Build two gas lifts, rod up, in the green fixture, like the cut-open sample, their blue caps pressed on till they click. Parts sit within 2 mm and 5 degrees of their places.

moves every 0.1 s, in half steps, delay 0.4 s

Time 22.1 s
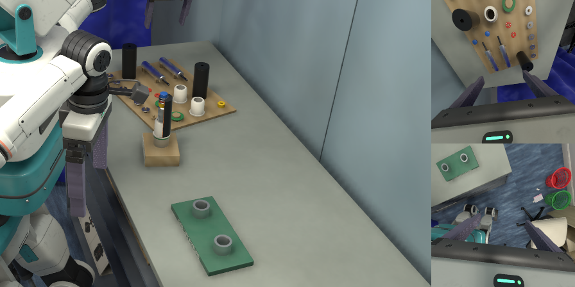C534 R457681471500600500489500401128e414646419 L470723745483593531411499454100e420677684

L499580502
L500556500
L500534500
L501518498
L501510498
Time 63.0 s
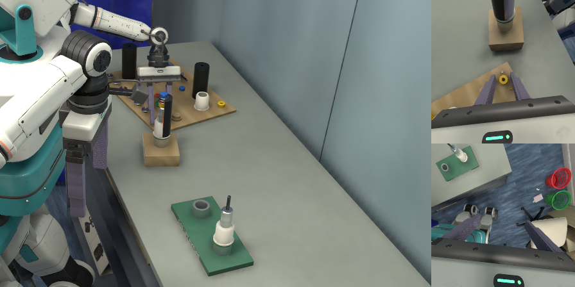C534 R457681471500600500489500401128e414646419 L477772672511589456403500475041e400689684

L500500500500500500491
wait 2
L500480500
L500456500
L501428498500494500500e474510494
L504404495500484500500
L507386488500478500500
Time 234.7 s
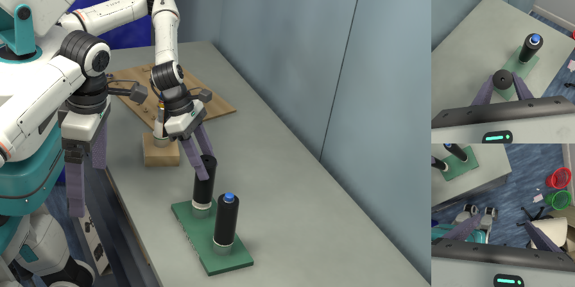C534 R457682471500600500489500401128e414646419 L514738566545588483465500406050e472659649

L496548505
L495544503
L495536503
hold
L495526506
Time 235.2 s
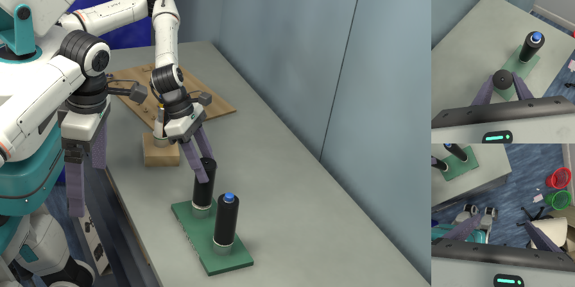C534 R457681471500600500489500401128e414646419 L514741566545588483465500406050e473661649

hold
hold
L496530505
L496534505
Le505506494
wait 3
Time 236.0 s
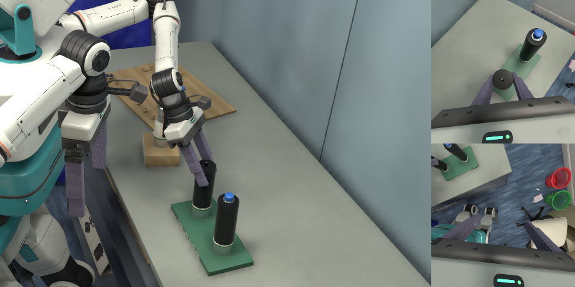C534 R457681471500600500489500401128e414646419 L514742566545588483465500406050e473662649

L495528506
L495532506
L495534506
hold
hold
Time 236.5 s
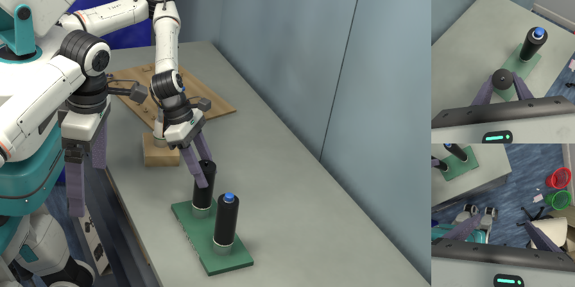C534 R457681471500600500489500401128e414646419 L514743566545588483465500406050e473662648

L496518505
L496504505
L496496505
L497492503502500504514
hold
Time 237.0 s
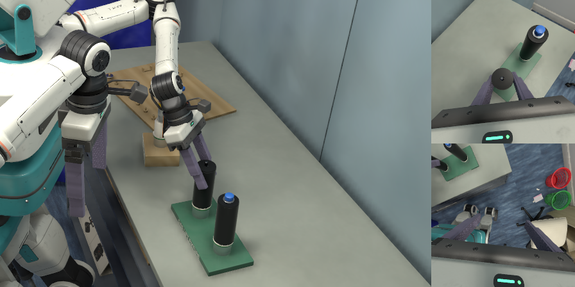C534 R457681471500600500489500401128e414646419 L514745566544588483465500406050e473662648

L497494503
hold
hold
hold
hold
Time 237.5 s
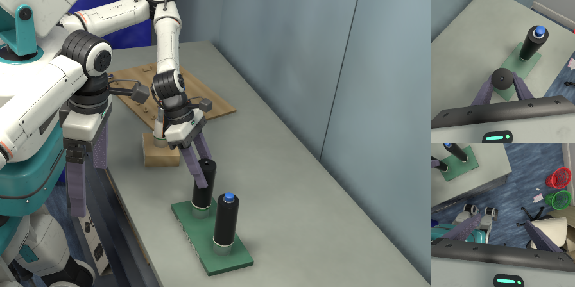C534 R457681471500600500489500401128e414646419 L514744566543589483465499406050e473662649

hold
L500482500
L500458500500498500500
L500430503500492500500e487460500
L499406504500486500500
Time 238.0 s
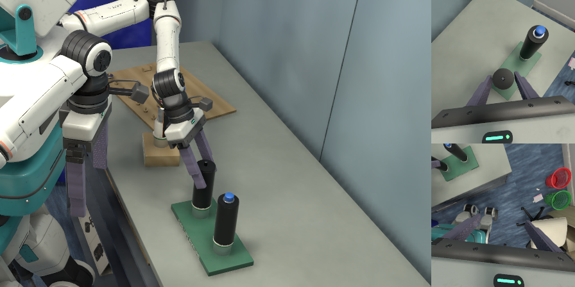C534 R457681471500600500489500401128e414646419 L513743567542589484465500406064e473661648

L496386512500480500500
L493380525500476500500
L485390547502474501500e462452518
L479410568502472501497e452462533
L474448595500468500500e446490554
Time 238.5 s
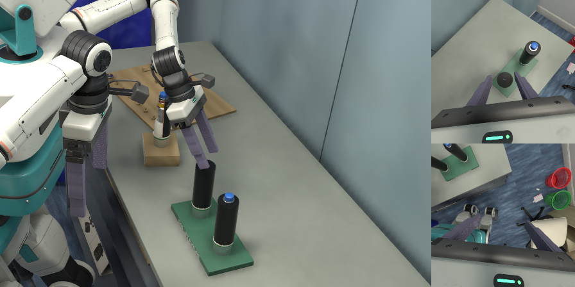C534 R457681471500600500489500401128e414646419 L513725567544589487472500404064e470654649

L472486617500466500500e440518570
L475516626502464501500e441538573
L479532630502462501493e440550567
L482540630502460501500e437554562
L484544628502460501495
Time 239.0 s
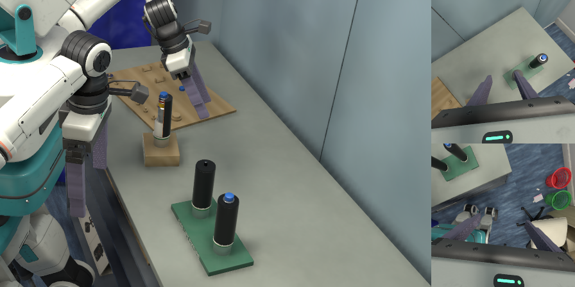C534 R457681471500600500489500401128e414646419 L507702590546589500503499400061e455646662

L484546628503458500500
L481546629503456500497
L476546628502456501500
L472546627502458501497
L465544626504458501500
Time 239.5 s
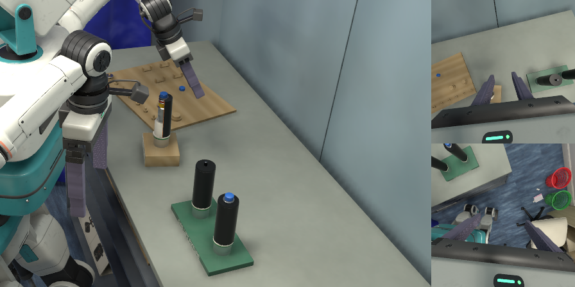C534 R457681471500600500489500401128e414646419 L502711621543589515535499406049e440658676

L457542622504456501500
L449538621502456501500e422566504
L438534617502458501500
L429532610503460500500e418550490
L420530608502460501497e412522488
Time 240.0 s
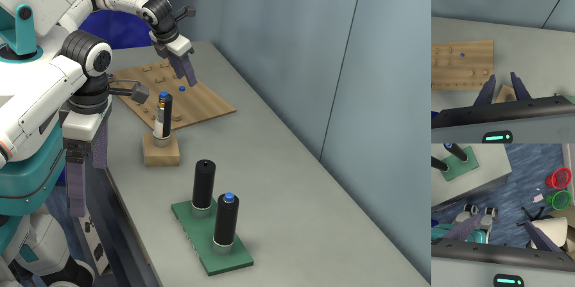C534 R457681471500600500489500401128e414646419 L493723659531589532573499431043e416680685

L416526604502462501500e409502485
L412524599503462500500e413494481
L409524593503464500500e416492476
L407526592502468501500e427500472
L407532589502472501500e436512468
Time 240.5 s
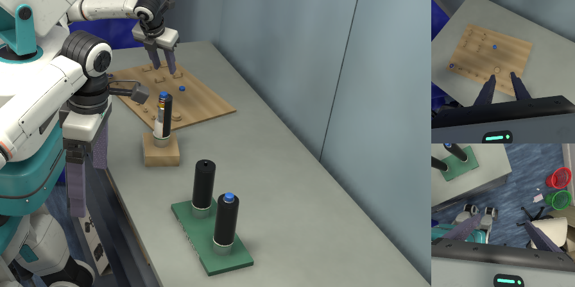C534 R457682471500600500489500401128e414646419 L475731687518590540592499460043e397691683

L410536589502472501500e443516469
L414544587502476501500e456512472
L422554586502480501500e463510475
L431564585503486500500e471510479
L440570583e480512484
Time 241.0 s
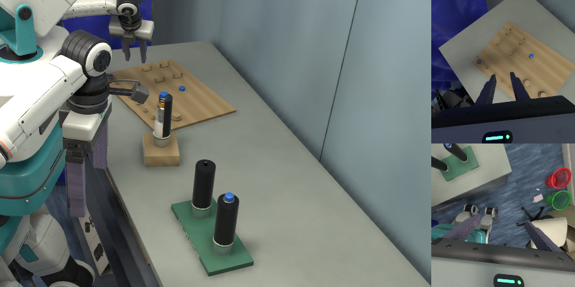C534 R457682471500600500489500401128e414647419 L447740715503589545600500493040e372693674

L453570570e490514490
L467566553e501516496
L486554530e506514499
L500538510e506512499
L503522500
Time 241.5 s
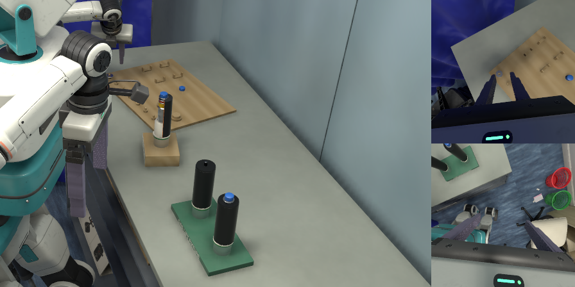C534 R457682471500600500489500401128e414647419 L430756736498589545600500504040e365695670

L501510498500500500500
hold
L503500500
hold
hold
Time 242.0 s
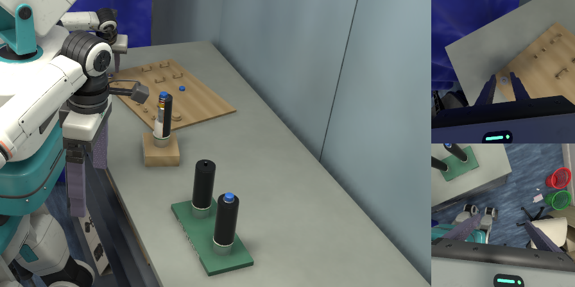C534 R457681471500600500489500401128e414646419 L426767742498589546600500504040e366698669

L501510498
L501520496
L501520496
L500514500e500494503
L500508500e502492504
Le499494502
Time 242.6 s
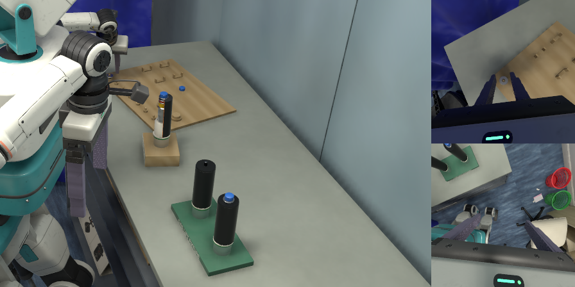C534 R457681471500600500489500401128e414646419 L427769742498589545600500504040e366699669

L500500500
L500498500500500500478
hold
hold
hold
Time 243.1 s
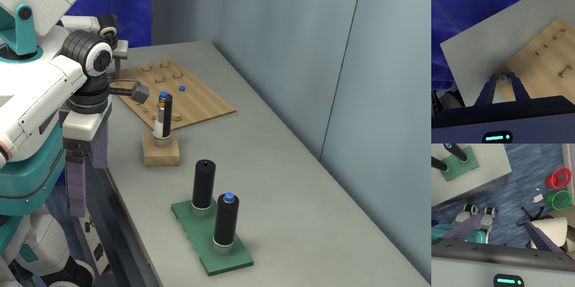C534 R457682471500600500489500401128e414647419 L427772741498589545600500504040e366698670

hold
hold
L500502500500500500491
hold
hold
L499490502
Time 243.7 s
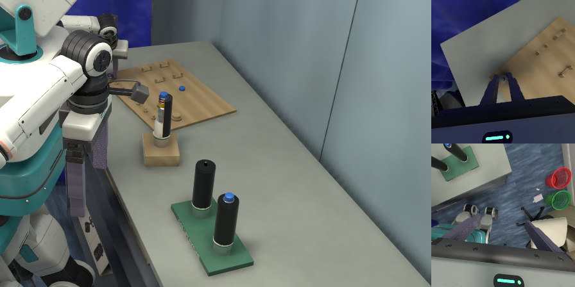C534 R457681471500600500489500401128e414646419 L427771741498589546600500504026e367698670

L500478500
L501462496
L506448489e496492499
L517430473
L531418453
L543416434
L556424422e520488516
